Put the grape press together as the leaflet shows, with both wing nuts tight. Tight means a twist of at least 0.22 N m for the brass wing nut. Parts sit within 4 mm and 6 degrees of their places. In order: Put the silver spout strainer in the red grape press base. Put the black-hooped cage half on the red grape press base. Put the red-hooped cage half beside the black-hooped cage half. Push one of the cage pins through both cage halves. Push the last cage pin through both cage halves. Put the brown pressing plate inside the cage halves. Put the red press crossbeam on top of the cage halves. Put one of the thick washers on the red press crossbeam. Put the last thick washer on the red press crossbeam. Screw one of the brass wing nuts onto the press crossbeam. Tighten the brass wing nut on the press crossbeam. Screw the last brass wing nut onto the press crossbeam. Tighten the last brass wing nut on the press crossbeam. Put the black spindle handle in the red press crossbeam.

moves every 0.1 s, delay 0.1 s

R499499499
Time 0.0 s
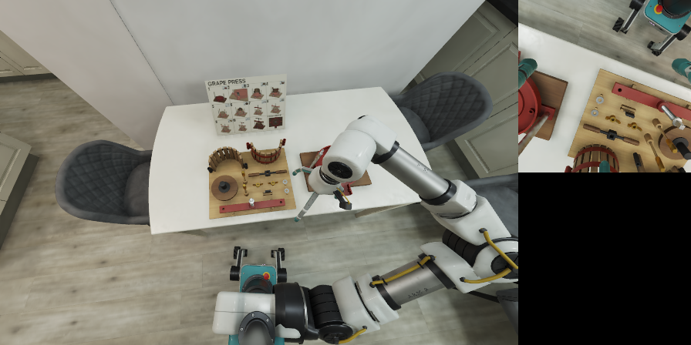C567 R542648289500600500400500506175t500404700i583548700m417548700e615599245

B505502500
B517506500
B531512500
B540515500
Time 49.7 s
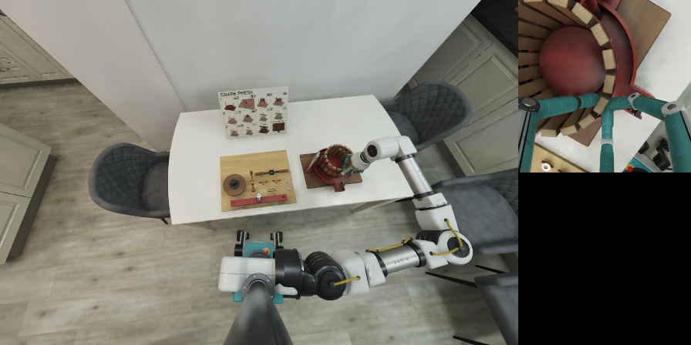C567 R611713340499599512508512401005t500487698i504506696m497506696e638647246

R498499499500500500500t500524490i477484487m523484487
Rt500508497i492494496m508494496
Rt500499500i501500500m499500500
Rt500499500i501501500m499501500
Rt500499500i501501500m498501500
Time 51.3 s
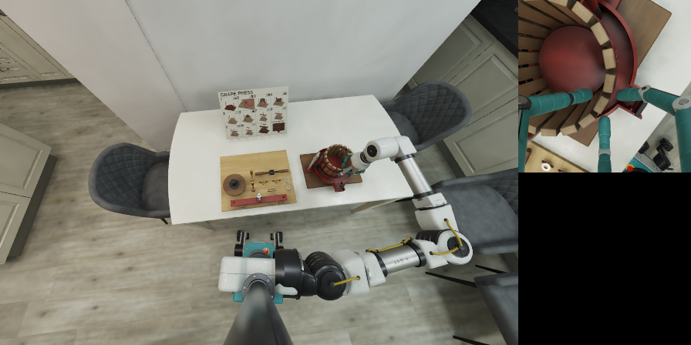C567 R611713340499599512508512401033t500476700i520511699m480511700e639647246

R499485499
R497471499
R492461498
R478455497499503500500
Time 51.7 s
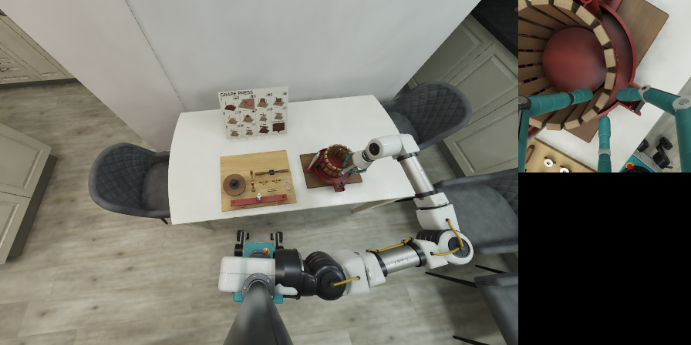C567 R611709340499599512508512401034t500476700i520511699m480511700e639646247

R462455495499506500500
R447462493498508500500
R437471492498508500500e490480524
R432482490497508500500e489480527
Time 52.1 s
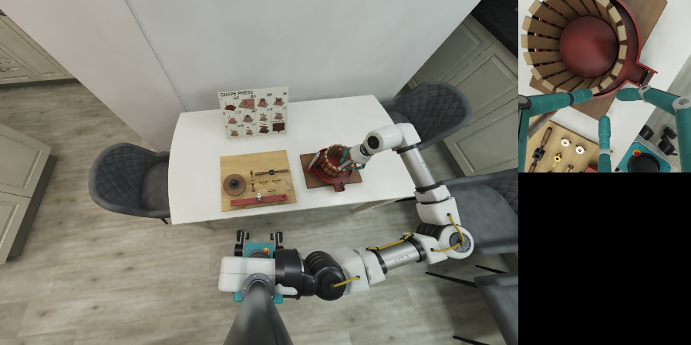C567 R600695339500599511502511401034t500476700i520511699m480511700e637643251

R429488490498509501500e486480530
R428494490498509501500e485484532
R427497490498509501500e483484534
R427501489497509501500
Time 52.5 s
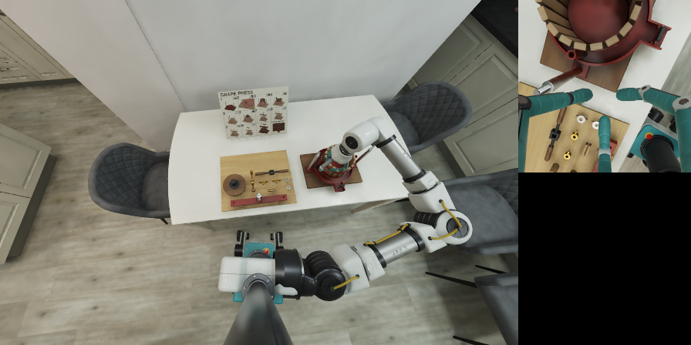C567 R578691336500600509493509401034t500476700i520511699m480511700e633636261

R427503489497509501500
R427505490498509501500
R427505490498509501500
R428505490498509501500e466486542
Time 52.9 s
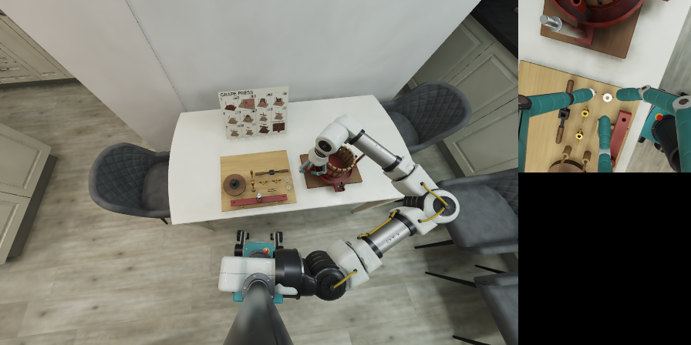C567 R555693334501600506483506402034t500476700i520511699m480511700e626631275

R428506490498509501500
R428507490498509501500
R428508490498509501500
R428509489498508501500
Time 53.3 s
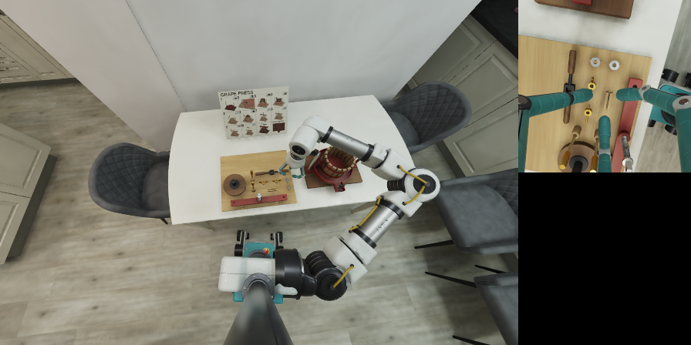C567 R535694332501600504474504404034t500476700i520511699m480511700e614626290

R428509490498508501500e449492538
R428510490498509501500e446491535
R429511490498509501500e444495533
R433513490499508501500e445498529
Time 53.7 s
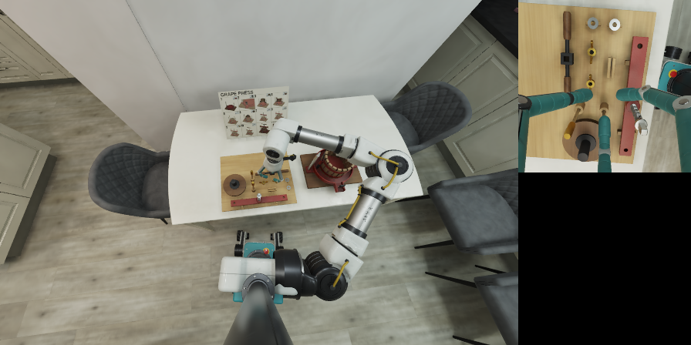C567 R510698328501600501464502407034t500476700i520511699m480511700e597622303

R440514491499507501500
R455514492
R469512495
R483508497
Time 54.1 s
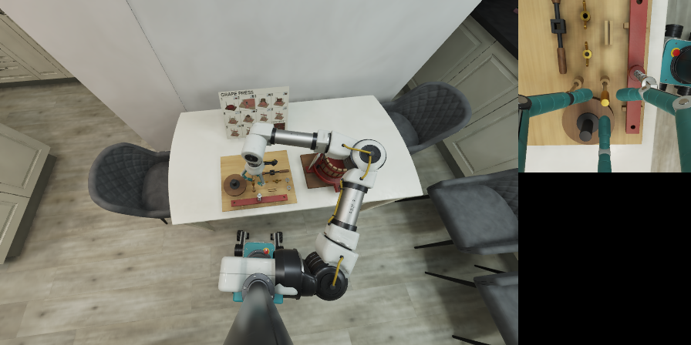C567 R493703326501600500457500410034t500476700i520511699m480511700e581622312

hold
hold
hold
hold
R499504499
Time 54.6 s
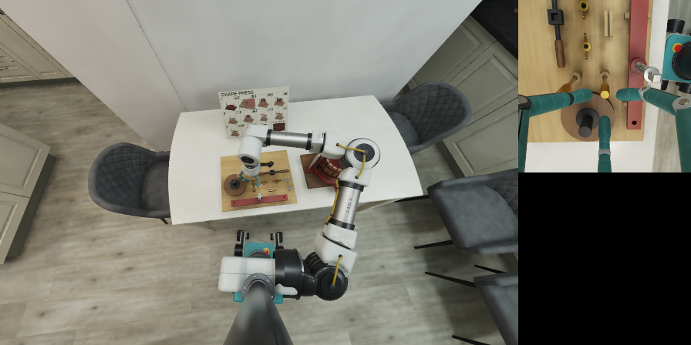C567 R490704326500600500457500410034t500476700i520511699m480511700e577623314

R499510499
R500519499
R500525499
R499525499
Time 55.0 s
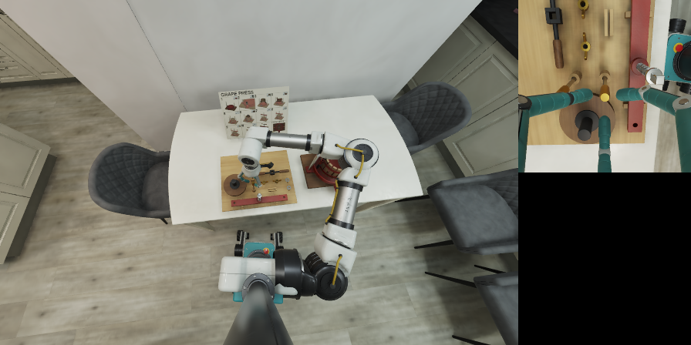C567 R490708326500600500457500410034t500476700i520511699m480511700e577624314

R499521499
R499513498
hold
hold
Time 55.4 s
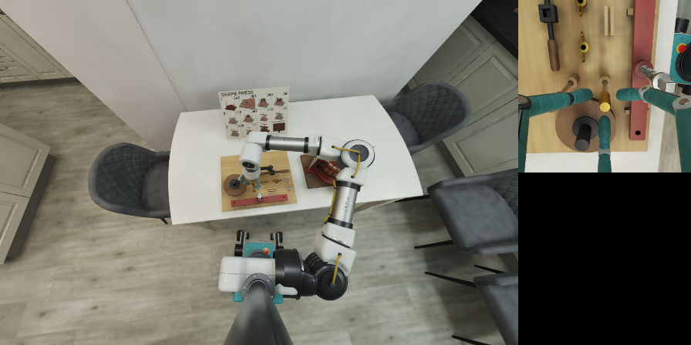C567 R490715326500600500457500410034t500476700i520511699m480511700e577628315

hold
hold
Rt500511500i490494500m510494500
hold
Rt500510500m509495500
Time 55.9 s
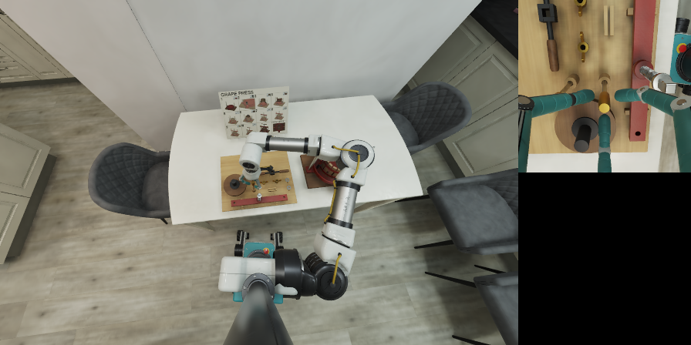C567 R490715326500600500457500410029t500479700i518510699m482510700e577628315

Ri497498500
Rt500504500i497498500m503499500
Rt500505499i495497500m504498499
Rt500506498i494497499m506497498
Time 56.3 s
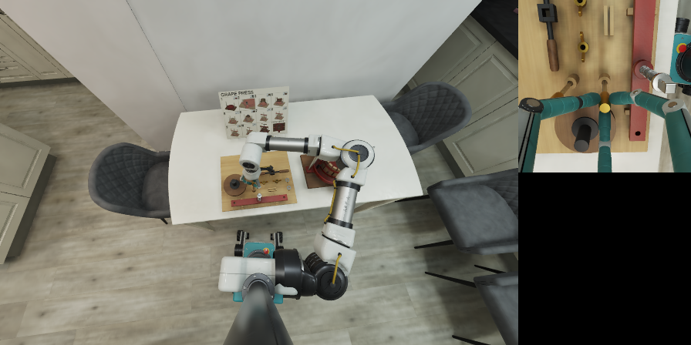C567 R490715326500600500457500410013t500488700i511506700m489507700e577628315

Rt500507497i493496498m507495497
Rt500507497i492495497m508494496
Rt500507497i491494495m509493495
hold
hold
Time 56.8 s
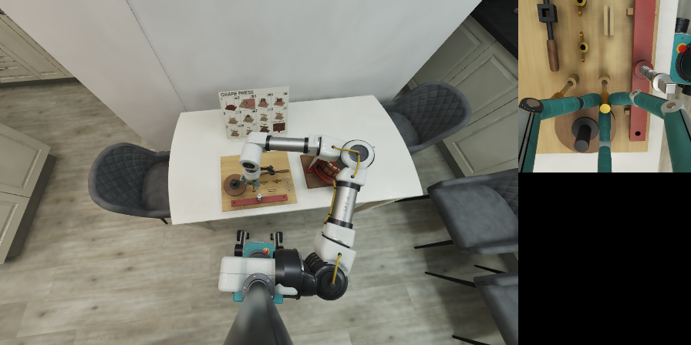C567 R490715326500600500457500410011t500489699i510506700m489506699e577628315

hold
R499494499
R499487499
R499477499
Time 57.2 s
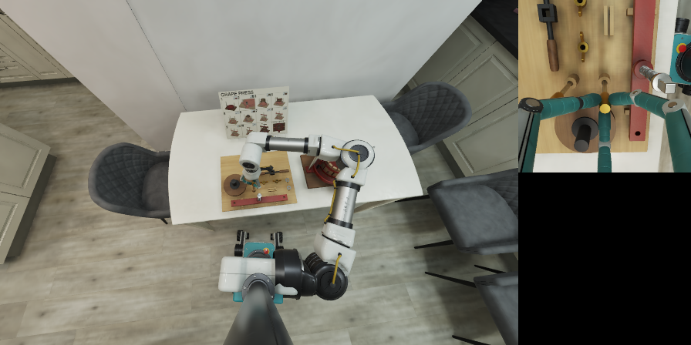C567 R490714326500600500457500410011t500489699i510506699m490506699e577628315

R499470499
R499470500
R499475499
R499484499
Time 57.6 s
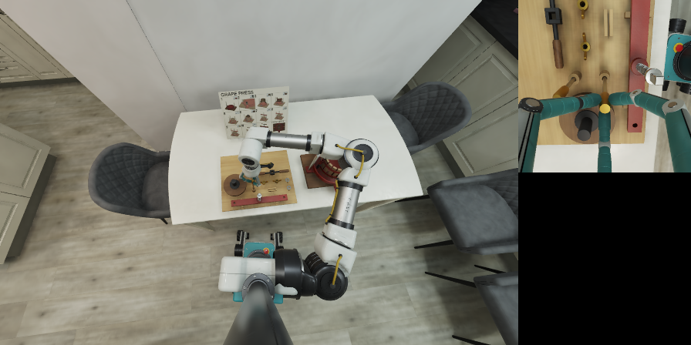C567 R490706326500600500457500410011t500489699i510506699m490506699e578625314

hold
hold
hold
hold
R501493500
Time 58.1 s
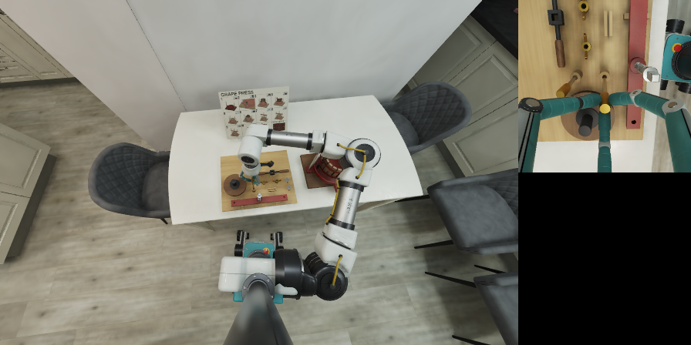C567 R490703326500600500457500410011t500489699i510506699m490506699e578623313

R505487500
R517478502
R531472503
R546469505e542491477
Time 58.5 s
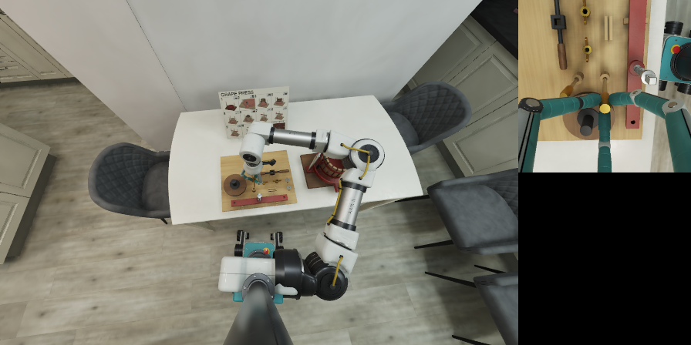C567 R493699326500600500457500410011t500489699i510506699m490506699e580622312

R557469506e551493471
R564473507
R567476507
R568479507
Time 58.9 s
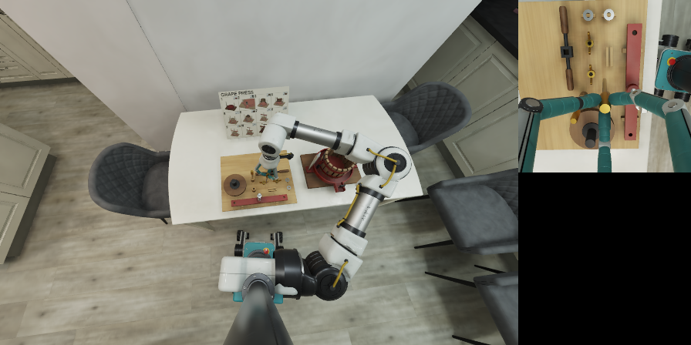C567 R511690329499600500457500410011t500489699i510506699m490506699e594619304

R569481507
R569482508
R569483508e542509461
R569484509e538509461
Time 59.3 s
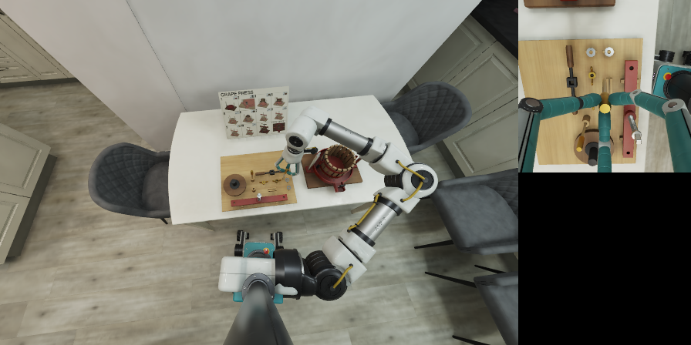C567 R533685331499600500457500410011t500489699i510506699m490506699e610622292

R569484509e534509462
R569484511e530511465
R569484512e526510467
R568484513500501499500
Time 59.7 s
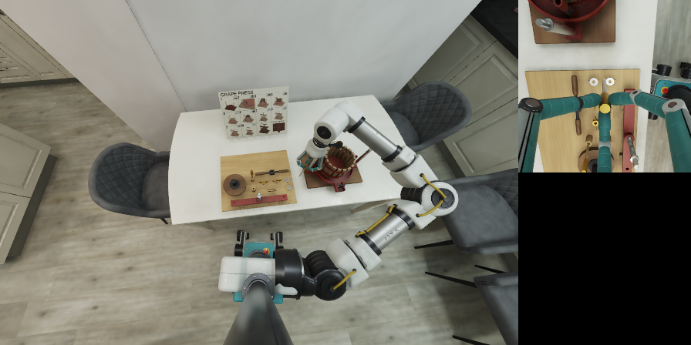C567 R555680334499600500457500410011t500489699i510506699m490506699e621625280

R568484514
R568484516
R567484518
R567484520
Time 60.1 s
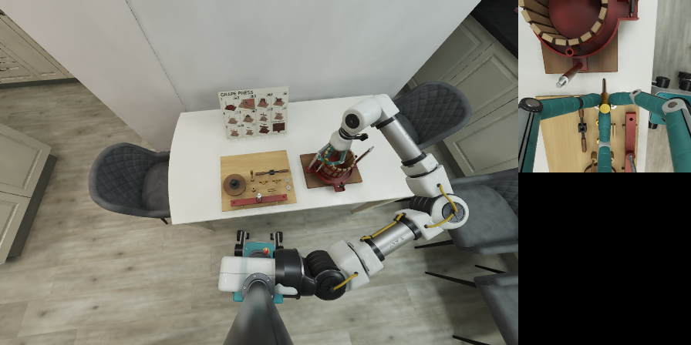C567 R577675339499600500456499410010t500489699i510506699m490506699e627628271

R566484522
R565484525e501497496
R564484526
R564485528
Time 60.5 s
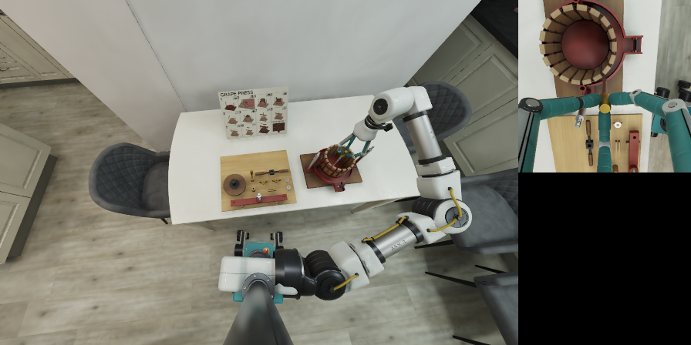C567 R599671346499600500456499410010t500489699i510506699m490506699e629629268

R563487529
R563493531
R561501530
R554513527
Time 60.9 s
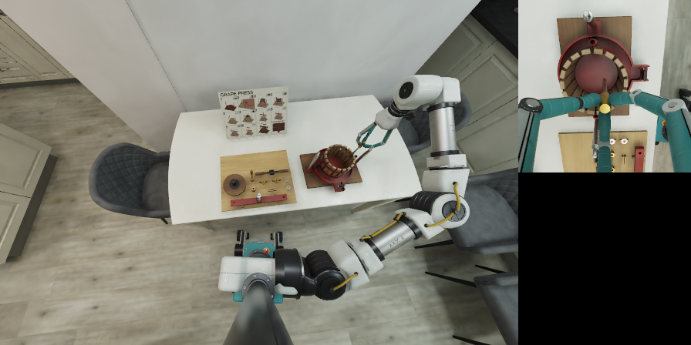C567 R619668356499600499456499410010t500489699i510506699m490506699e626627272

R544524521
R529527514
R515523507
R505514502
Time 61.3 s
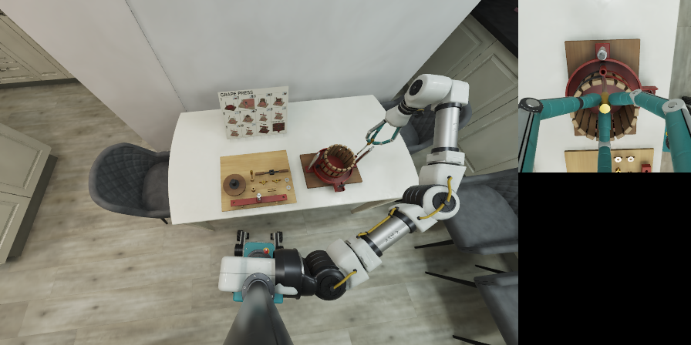C567 R633675362499600499456499410010t500489699i510506699m490506699e623628277

hold
R499501499
hold
hold
hold
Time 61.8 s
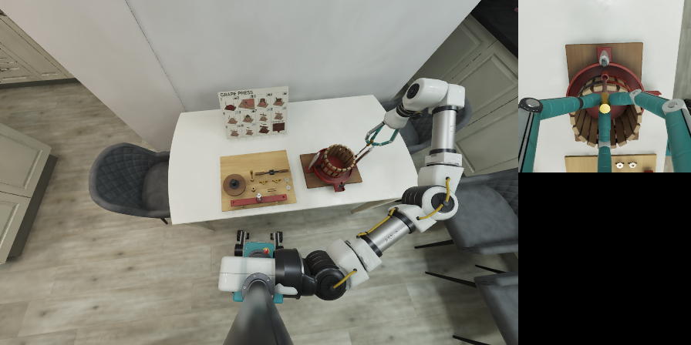C567 R634678363500600500456500410010t500489699i510506699m490506699e624629277

hold
hold
R498498498
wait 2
R498501498
R498505498
R498507498
R498507499
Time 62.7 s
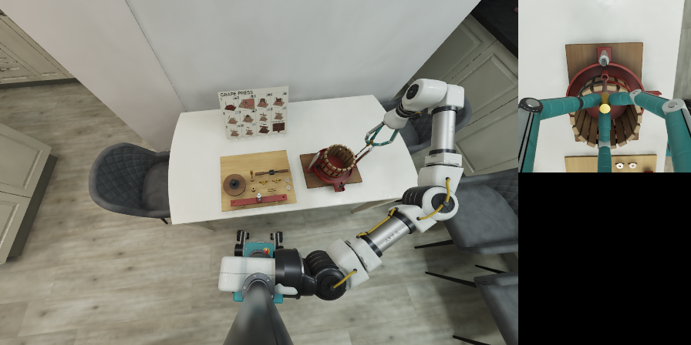C567 R634678363500600500456500410010t500489699i510506699m490506699e624630276

R498507499
R499508499
R499512499
R499516499
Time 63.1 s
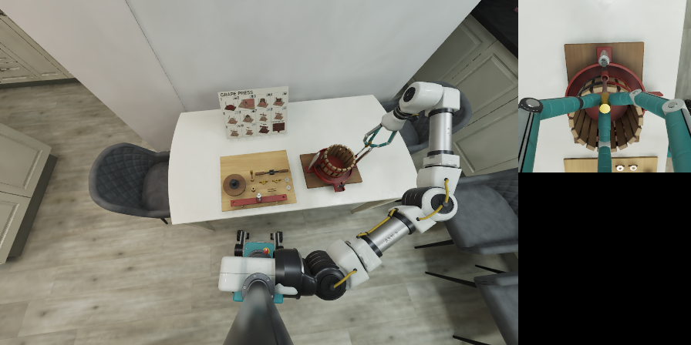C567 R634681363500600500456500410010t500489699i510506699m490506699e625631276

R499521499
R498523499
R498521499
R498518499
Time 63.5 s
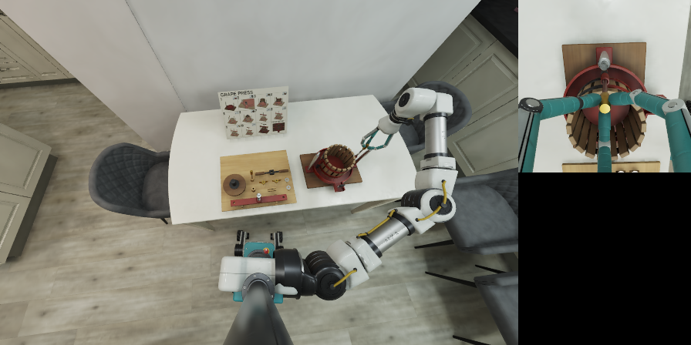C567 R634688363500600500456500410010t500489699i510506699m490506699e626634275

R499515499
R499515498e502505500
R499519498e502506499
R498522498
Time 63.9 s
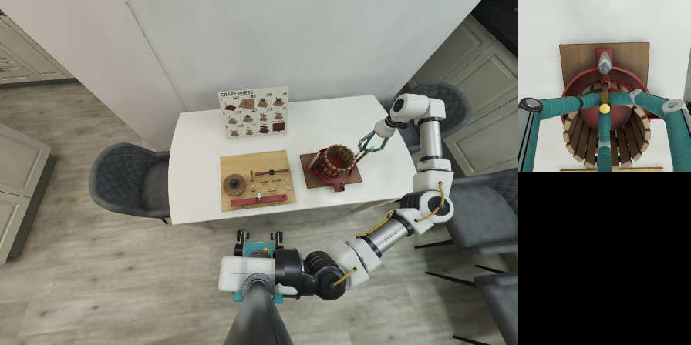C567 R634694363500600500456500410010t500489699i510506699m490506699e627636275

R498523498
R498521499
R498518499
R498514498
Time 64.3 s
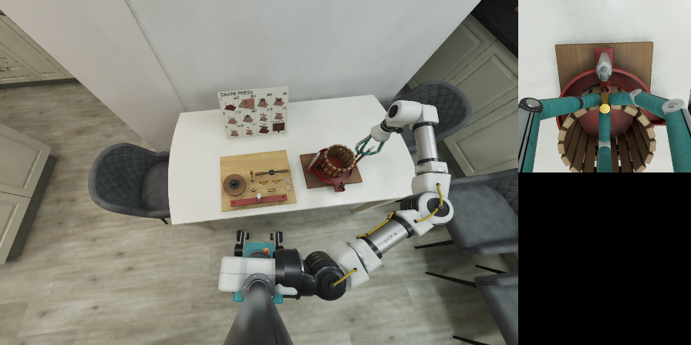C567 R634701363500600500456500410010t500489699i510506699m490506699e628638273

R498511498
R499507498
hold
R499501499
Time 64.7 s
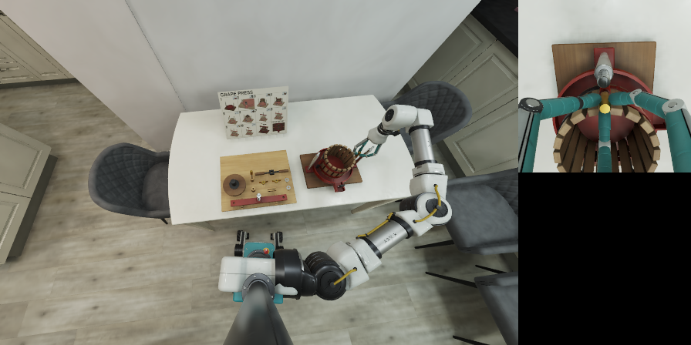C567 R634706362500600500456500410010t500489699i510506699m490506699e628640273

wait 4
Rt500500501i499500500m501500500
Rt500499500i500500501m500500501
Ri501500500m499500500
Rt500499499i501500499m499500499
Rt500498500i502501499m498501499
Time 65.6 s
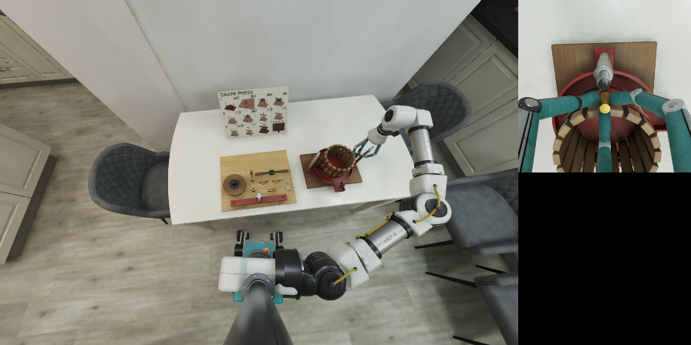C567 R634706363500600500456500410014t500487699i512507700m488507699e628640273

Rt500497500m498501500
Rt500492500i507504500m493504500
hold
Rt500495500m495503500
Rt500498500
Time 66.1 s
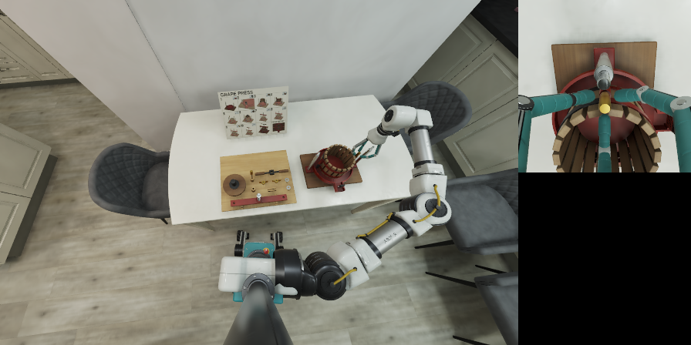C567 R634706363500600500456500410029t500479699i518510699m482510699e628640273

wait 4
R498492499
R498484499500499499500
R496470498
R492458497500498499500
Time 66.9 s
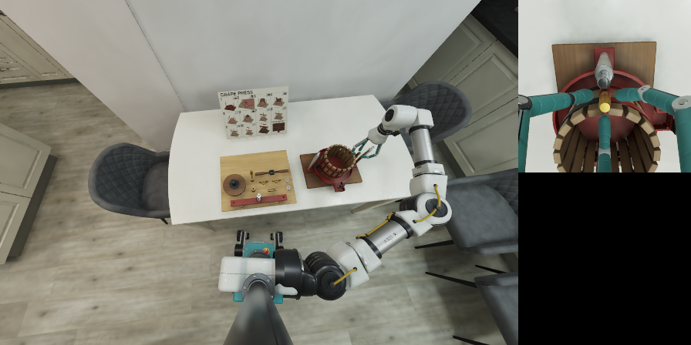C567 R634705363500600500456500410032t500478699i519511699m481511699e628640273

R479450496500495500500
R464450493500491500500
R448457491500488500500
R438466489500486500500e496486501
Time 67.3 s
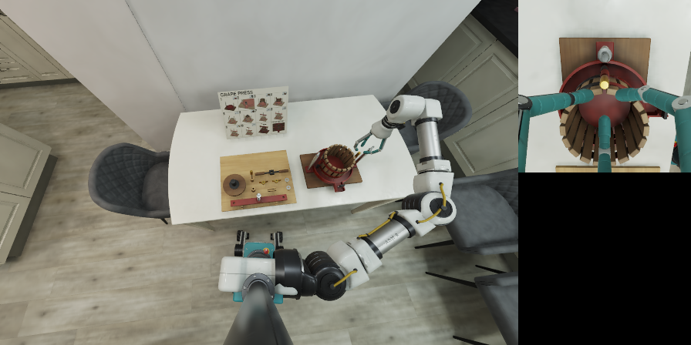C567 R629691362500600500461500408032t500478699i519511699m481511699e627635273

R431476488500485500500
R428484487499485500500
R426491487499485500500
R425495487499485501500
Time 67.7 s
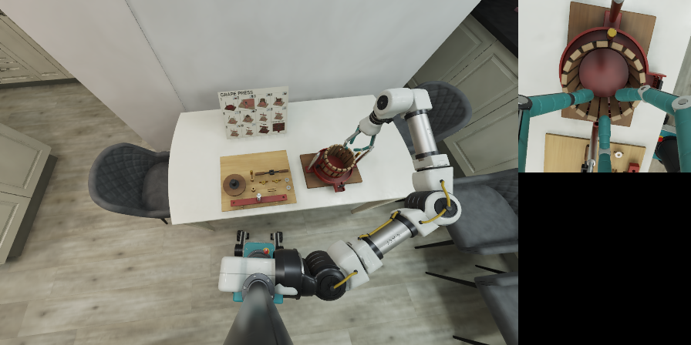C567 R609682359501600501475501403032t500478699i519511699m481511699e626631274

R425499487499485501500
R425501487500485501500
R425503487500485501500e486497519
R426505487500486501500e484495520
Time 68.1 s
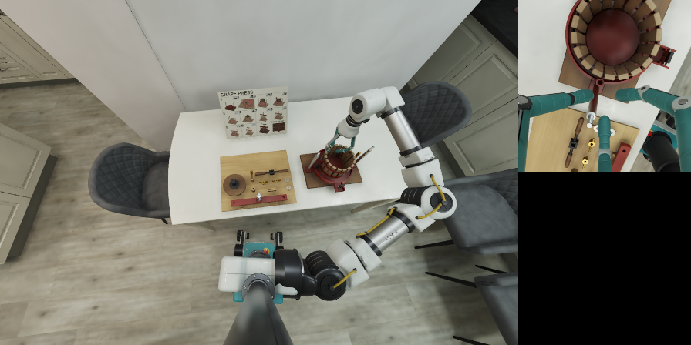C567 R585682356501600500492500400032t500478699i519511699m481511699e623630278

R426507486499485501500
R426508487500485501500
R426509487500485501500
R426509487500485500500
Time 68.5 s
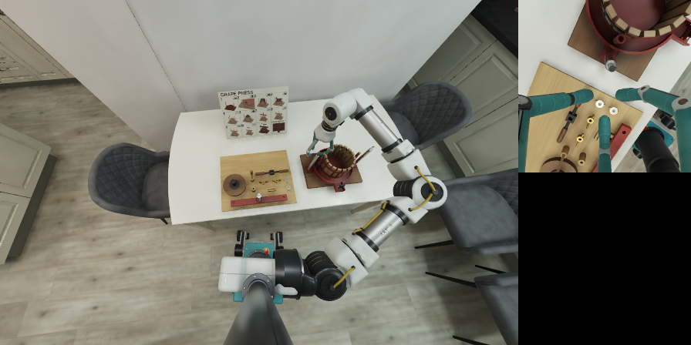C567 R562684353501600500508500400032t500478699i519511699m481511699e617628285

R426510487500485500500
R426510487500486500500e467497530
R426511487500486501500e464498530
R426512487500486501500e461498530
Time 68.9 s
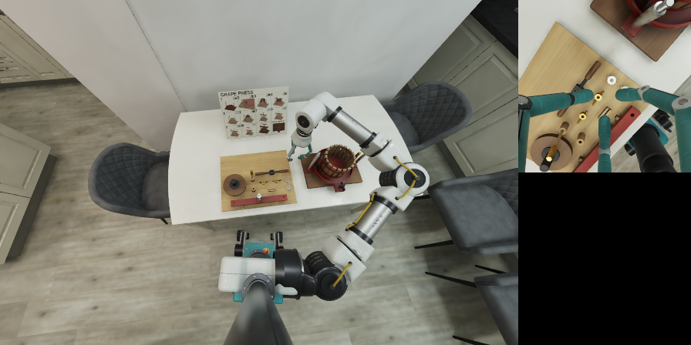C567 R539688349501600500524500403032t500478699i519511699m481511699e608627296

R427514487500485501500e458499529
R427515487500485501500
R428517487500485501500
R429519487500485500500
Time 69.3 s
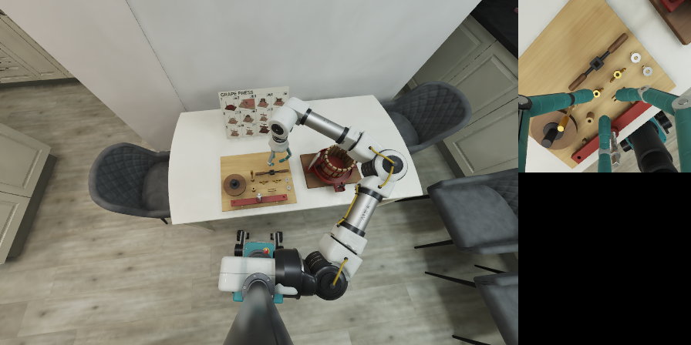C567 R516692346501600500540500408032t500478699i519511699m481511699e594626306

R434522488500486500500
R441524489500488500500
R456523492
R472520494500496501500
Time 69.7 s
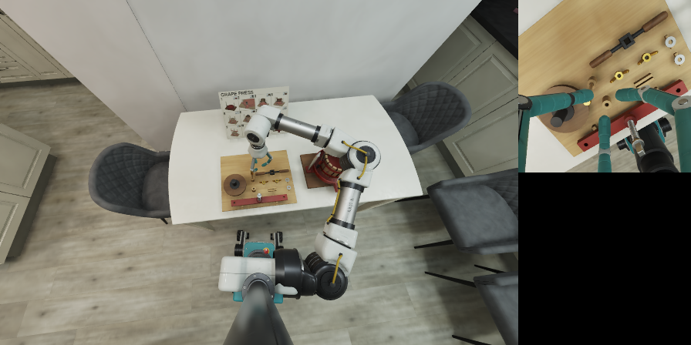C567 R495699343501600500553499415032t500478699i519511699m481511699e579628315

R486513497
R494506498
hold
hold
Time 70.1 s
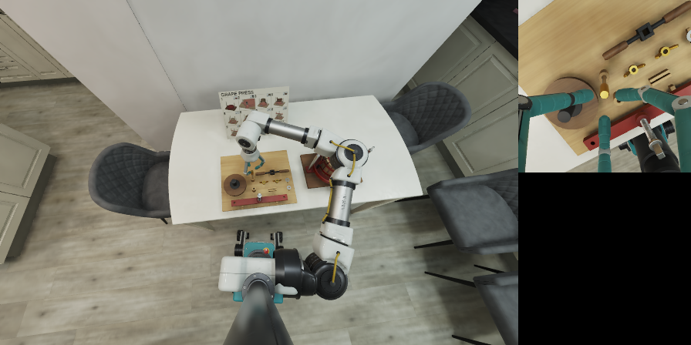C567 R489704342501600500556500417032t500478699i519511699m481511699e574630317

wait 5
R500500499
hold
hold
R499499499
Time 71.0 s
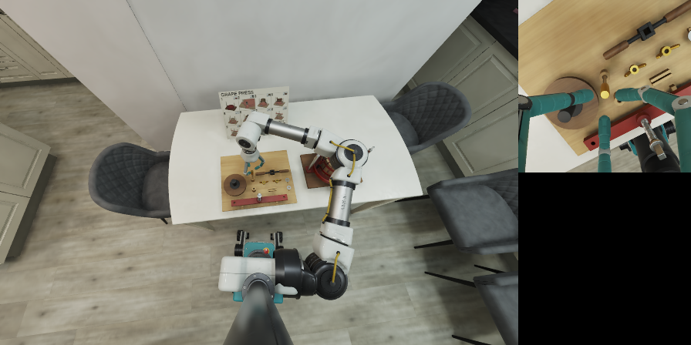C567 R488705342500600500556500417032t500478699i519511699m481511699e574631317

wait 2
R499504499
R499510499
R499519499
R499525499
R499524499
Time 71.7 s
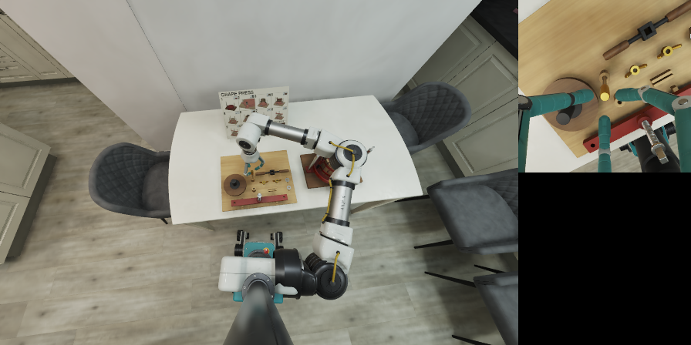C567 R488708342500600500556500417032t500478699i519511699m481511699e574632318

R499520499
R499512499
R499506499
hold
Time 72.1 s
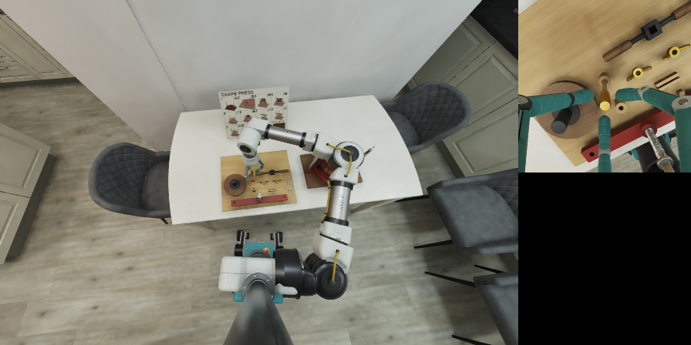C567 R488715342500600500556500417032t500478699i519511699m481511699e574636318

hold
hold
Rt500510500i490495500m510494500
hold
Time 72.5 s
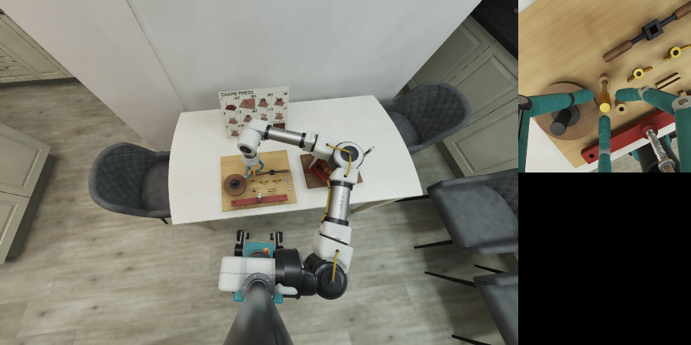C567 R488715342500600500556500417032t500478699i519511699m481511699e574636318

Rt500509500
hold
Rt500504500i497498500m503499500
Rt500506500i496496500m505498500
Rt500507499i494495499m506497499
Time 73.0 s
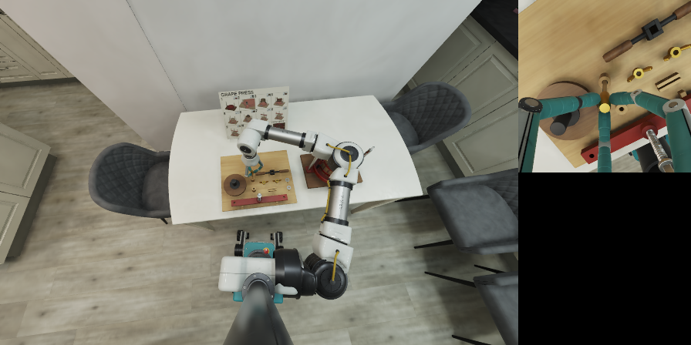C567 R488715342500600500556500417013t500488700i511507700m489506700e574636318

Rt500507499i493494498m507496499
Rt500507497i492493496m507495497
Ri491492495m508494496
hold
